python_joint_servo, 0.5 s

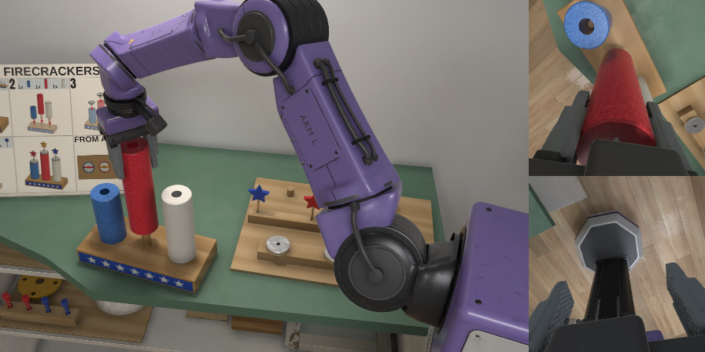R joints 128 46 85 127 87 113 -136, 325 -108 362, 0 0 -100, 0 -100 0, 94. L joints 151 33 -64 80 35 -71 -2, 276 719 249, 0 0 -100, 81 -59 0, 54. Torso joints 829. Base. Camera -399 226 894, 73 26 -64, 36 -93 3
right.servo_j([2.229, 0.801, 1.492, 2.216, 1.527, 1.974, -2.379])
right.gripper.move(0.094)
left.servo_j([2.631, 0.570, -1.120, 1.391, 0.616, -1.238, -0.042])
left.gripper.move(0.054)
torso.move(0.829)
base.move(0.000, 0.000, 0.000)

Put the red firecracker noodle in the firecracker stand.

right.servo_j([2.230, 0.802, 1.492, 2.217, 1.527, 1.974, -2.380])
left.servo_j([2.566, 0.640, -1.065, 1.414, 0.591, -1.102, -0.100])
left.gripper.move(0.043)
